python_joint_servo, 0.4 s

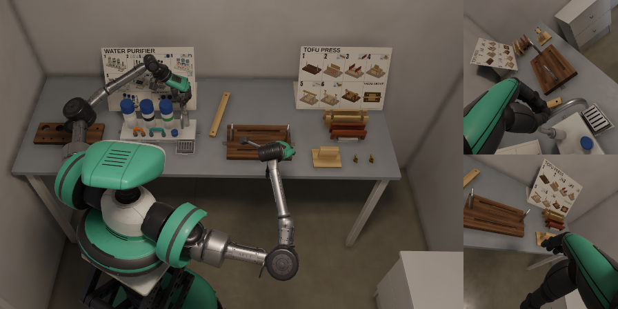R joints 96 81 -55 120 -97 88 -144, 462 -317 306, 0 0 -100, 100 1 0, 96, tips 15 -12 123, 21 106 124, 4 106 125, -13 107 122, -28 104 102. L joints 97 47 -70 80 103 -76 -28, 591 173 238, -1 -1 -100, -48 88 0, 0, tips 16 -44 124, 24 -51 125, 7 -50 125, -10 -40 64, -21 -39 58. Torso joints 215. Base. Camera -374 -606 1533, 52 29 -80, 50 -87 1
right.servo_j([1.676, 1.414, -0.967, 2.088, -1.701, 1.540, -2.505])
right.gripper.move(0.096)
right.move_thumb(0.015, -0.012, 0.123)
right.move_index(0.021, 0.106, 0.124)
right.move_middle(0.004, 0.106, 0.125)
right.move_ring(-0.013, 0.107, 0.122)
right.move_little(-0.028, 0.104, 0.102)
left.servo_j([1.697, 0.819, -1.220, 1.402, 1.804, -1.319, -0.494])
left.gripper.move(0.000)
left.move_thumb(0.016, -0.044, 0.124)
left.move_index(0.024, -0.051, 0.125)
left.move_middle(0.007, -0.050, 0.125)
left.move_ring(-0.010, -0.040, 0.064)
left.move_little(-0.021, -0.039, 0.058)
torso.move(0.215)
base.move(0.000, 0.000, 0.000)

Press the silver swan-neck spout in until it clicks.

right.servo_j([1.676, 1.413, -0.967, 2.088, -1.702, 1.541, -2.505])
left.servo_j([1.690, 0.819, -1.221, 1.396, 1.803, -1.315, -0.503])
left.move_thumb(0.016, -0.047, 0.122)
left.move_index(0.023, -0.049, 0.124)
left.move_middle(0.005, -0.048, 0.124)
left.move_ring(-0.010, -0.040, 0.061)
left.move_little(-0.021, -0.040, 0.054)
